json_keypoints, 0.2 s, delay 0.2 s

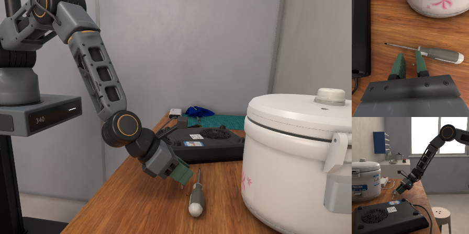R 651 -157 44, 73 29 -62, 37 -93 0, 25. Camera 700 -672 313, -14 96 -24, 99 15 4
{"arm": {"points": [563.2, -191.5, 118.2, 642.5, -136.3, 43.5, 658.9, -177.9, 43.6]}}

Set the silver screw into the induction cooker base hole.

{"arm": {"points": [564.1, -193.4, 105.1, 643.4, -138.2, 30.4, 659.8, -179.8, 30.5]}}
